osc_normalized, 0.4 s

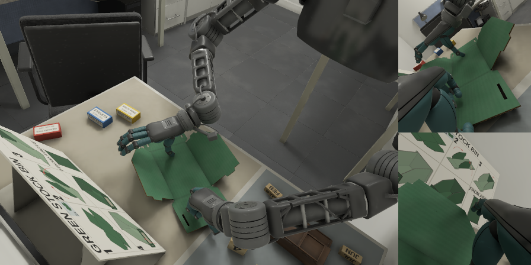R 576 -224 836, 45 -15 -88, 84 -28 47, 96, tips 14 -37 106, 21 129 107, 4 130 108, -13 130 105. L 577 8 817, 0 -10 -100, 15 98 -10, 31, tips 15 -14 108, 16 -77 108, 6 -43 74, -10 -40 66. Base. Camera 897 191 1503, -55 -42 -72, -70 70 13

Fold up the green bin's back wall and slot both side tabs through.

[0.000, 0.000, 0.000, 0.000, 0.000, 0.000, -1.00, 0.006, 0.007, 0.010, 0.000, 0.000, 0.000, 0.000, 0.000, 0.000, 0.000, 0.000, 0.000, -0.029, -0.083, 0.212, -0.179, 0.033, 0.000, 0.45, 0.004, -0.006, 0.000, 0.000, 0.000, 0.000, 0.000, 0.000, 0.000, 0.000, 0.000, 0.000, 0.000, 0.000, 0.000]
